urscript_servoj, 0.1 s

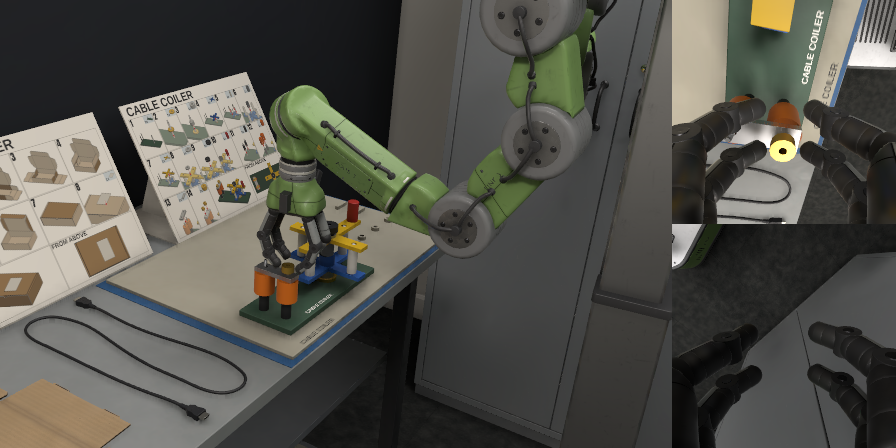R joints 85 -3 42 76 113 157 77, 117 -613 160, 0 1 -100, 65 -76 0, 36, tips 18 -26 147, 18 26 147, -18 26 147, -18 -26 147. L joints -5 -16 36 96 115 155 120, 417 165 127, 0 0 -100, -100 -1 0, 27, tips 18 22 147, 18 -21 147, -18 -21 146, -18 21 147. Torso joints 824. Base. Camera -95 1259 737, 34 -85 -41, -91 -40 7
servoj([1.4868, -0.0438, 0.7308, 1.3316, 1.9673, 2.7350, 1.3398]) # right
rq_move(182) # right
set_thumb([0.018, -0.026, 0.147]) # right
set_index([0.018, 0.026, 0.147]) # right
set_middle([-0.018, 0.026, 0.147]) # right
set_ring([-0.018, -0.026, 0.147]) # right
servoj([-0.0908, -0.2738, 0.6203, 1.6669, 1.9989, 2.6968, 2.0991]) # left
rq_move(201) # left
set_thumb([0.018, 0.022, 0.147]) # left
set_index([0.018, -0.021, 0.147]) # left
set_middle([-0.018, -0.021, 0.146]) # left
set_ring([-0.018, 0.021, 0.147]) # left
set_torso([0.824])
set_base([0.000, 0.000, 0.0000])

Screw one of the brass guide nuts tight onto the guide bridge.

servoj([1.4868, -0.0447, 0.7334, 1.3307, 1.9655, 2.7373, 1.3383]) # right
set_middle([-0.018, 0.027, 0.147]) # right
set_ring([-0.018, -0.026, 0.146]) # right
servoj([-0.0848, -0.2271, 0.5632, 1.6808, 1.9868, 2.7080, 2.4323]) # left
set_thumb([0.018, 0.021, 0.147]) # left
set_ring([-0.018, 0.022, 0.147]) # left
set_base([0.000, 0.000, 0.0001])
